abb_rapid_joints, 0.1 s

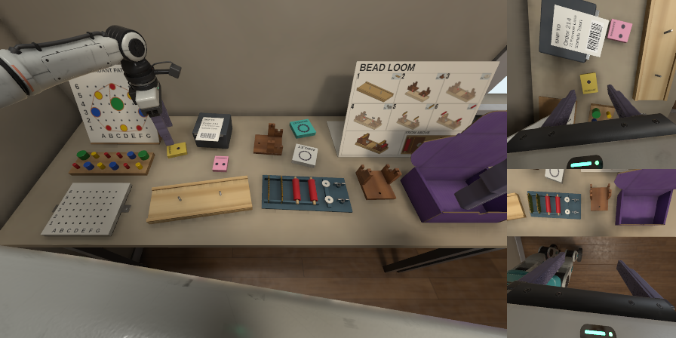R joints 154 75 -125 127 -61 103 -129, 301 -322 1119, 0 0 -100, 0 -100 0, 128. L joints 86 45 -94 68 90 -83 -42, 562 351 903, -1 0 -100, -90 -43 1, 78. Torso joints 393. Base. Head 8 55. Camera 142 10 1351, 57 8 -82, 15 -99 0
T_ROB_R: MoveAbsJ [154.2,74.5,-124.8,126.9,-61.1,103.1,-129.3], vmax, fine, tool0;
T_ROB_R: g_MoveTo 128.0;
T_ROB_L: MoveAbsJ [86.2,45.2,-94.1,67.7,90.3,-83.1,-42.3], vmax, fine, tool0;
T_ROB_L: g_MoveTo 77.6;
Set_torso [392.6];
Set_base [0.0,0.0,0.0];
Set_head [8.4,54.6];

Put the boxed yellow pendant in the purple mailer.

T_ROB_R: MoveAbsJ [154.2,74.5,-124.9,126.9,-61.2,103.1,-129.3], vmax, fine, tool0;
T_ROB_L: MoveAbsJ [85.8,44.6,-94.0,66.3,89.9,-82.5,-43.0], vmax, fine, tool0;
